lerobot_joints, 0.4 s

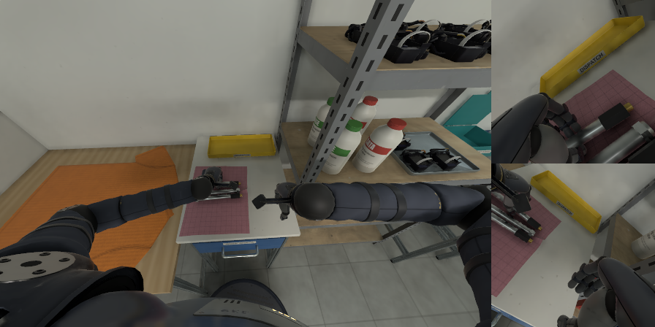R joints 75 33 -93 134 -138 90 -92, 384 -46 144, -10 -2 -100, 97 23 -10, 42, tips 15 19 124, 21 75 125, 4 75 126, -12 75 122, -28 77 109. L joints 30 49 -61 113 2 -69 80, 519 219 19, 20 0 -98, -96 -20 -19, 17, tips 15 -28 125, 21 -62 125, 4 -60 126, -13 -59 122, -28 -61 110. Torso joints 783. Base. Camera 126 16 632, 65 13 -75, 20 -98 0
{"right_j1.pos": 75.1, "right_j2.pos": 33.0, "right_j3.pos": -92.8, "right_j4.pos": 134.3, "right_j5.pos": -137.9, "right_j6.pos": 89.8, "right_j7.pos": -92.1, "right_grip.pos": 43, "right_thumb_x.pos": 14.8, "right_thumb_y.pos": 18.5, "right_thumb_z.pos": 124.4, "right_index_x.pos": 21.0, "right_index_y.pos": 74.8, "right_index_z.pos": 125.3, "right_middle_x.pos": 4.1, "right_middle_y.pos": 75.5, "right_middle_z.pos": 125.7, "right_ring_x.pos": -12.5, "right_ring_y.pos": 75.5, "right_ring_z.pos": 121.8, "right_little_x.pos": -27.7, "right_little_y.pos": 77.3, "right_little_z.pos": 109.2, "left_j1.pos": 29.8, "left_j2.pos": 48.6, "left_j3.pos": -61.4, "left_j4.pos": 113.1, "left_j5.pos": 2.0, "left_j6.pos": -68.6, "left_j7.pos": 79.6, "left_grip.pos": 18, "left_thumb_x.pos": 15.0, "left_thumb_y.pos": -28.3, "left_thumb_z.pos": 124.6, "left_index_x.pos": 21.0, "left_index_y.pos": -61.9, "left_index_z.pos": 124.8, "left_middle_x.pos": 4.1, "left_middle_y.pos": -59.6, "left_middle_z.pos": 125.6, "left_ring_x.pos": -13.1, "left_ring_y.pos": -58.8, "left_ring_z.pos": 122.3, "left_little_x.pos": -27.8, "left_little_y.pos": -60.7, "left_little_z.pos": 109.5, "t1.pos": 783.3, "forward.pos": 0.0, "left.pos": 0.0, "turn_left.pos": 0.0}

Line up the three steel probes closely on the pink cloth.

{"right_j1.pos": 75.1, "right_j2.pos": 33.0, "right_j3.pos": -92.8, "right_j4.pos": 134.3, "right_j5.pos": -137.9, "right_j6.pos": 89.8, "right_j7.pos": -92.1, "right_grip.pos": 43, "right_thumb_x.pos": 14.9, "right_thumb_y.pos": 19.1, "right_thumb_z.pos": 124.4, "right_index_x.pos": 21.0, "right_index_y.pos": 74.5, "right_index_z.pos": 125.3, "right_middle_x.pos": 4.1, "right_middle_y.pos": 74.6, "right_middle_z.pos": 125.2, "right_ring_x.pos": -12.4, "right_ring_y.pos": 75.0, "right_ring_z.pos": 121.7, "right_little_x.pos": -27.7, "right_little_y.pos": 76.9, "right_little_z.pos": 109.2, "left_j1.pos": 29.8, "left_j2.pos": 48.6, "left_j3.pos": -61.4, "left_j4.pos": 113.0, "left_j5.pos": 1.9, "left_j6.pos": -68.5, "left_j7.pos": 79.7, "left_grip.pos": 0, "left_thumb_x.pos": 16.2, "left_thumb_y.pos": -47.5, "left_thumb_z.pos": 118.3, "left_index_x.pos": 20.5, "left_index_y.pos": -50.6, "left_index_z.pos": 122.4, "left_middle_x.pos": 4.1, "left_middle_y.pos": -56.9, "left_middle_z.pos": 123.2, "left_ring_x.pos": -12.1, "left_ring_y.pos": -56.2, "left_ring_z.pos": 121.2, "left_little_x.pos": -27.7, "left_little_y.pos": -56.7, "left_little_z.pos": 109.5, "t1.pos": 783.2, "forward.pos": 0.0, "left.pos": 0.0, "turn_left.pos": 0.0}
